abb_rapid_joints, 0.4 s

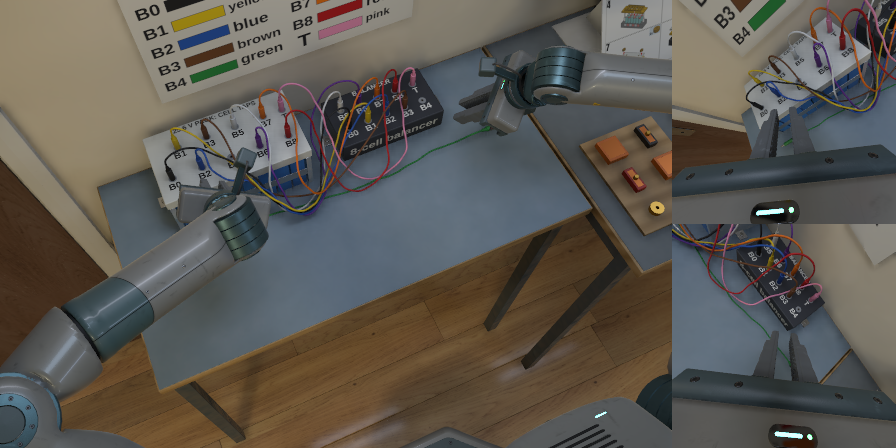R joints 123 51 -119 108 -91 54 11, 694 -267 126, 50 19 -84, 67 -71 24, 19. L joints 126 41 -119 118 -114 65 56, 699 213 175, 71 3 -70, -32 -88 -36, 19. Torso joints 574. Base. Camera 120 213 1101, 42 -16 -89, -40 -92 -3
T_ROB_R: MoveAbsJ [122.9,50.9,-119.1,108.0,-90.9,54.4,11.1], vmax, fine, tool0;
T_ROB_R: g_MoveTo 19.2;
T_ROB_L: MoveAbsJ [126.5,40.7,-118.7,117.5,-114.2,65.1,55.8], vmax, fine, tool0;
T_ROB_L: g_MoveTo 19.2;
Set_torso [573.7];
Set_base [0.0,0.0,0.0];

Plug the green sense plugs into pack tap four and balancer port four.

T_ROB_R: MoveAbsJ [124.8,43.4,-120.5,97.5,-78.4,73.8,-15.4], vmax, fine, tool0;
T_ROB_L: MoveAbsJ [129.9,40.8,-119.4,108.5,-86.9,70.6,10.9], vmax, fine, tool0;
Set_base [0.1,0.0,0.0];
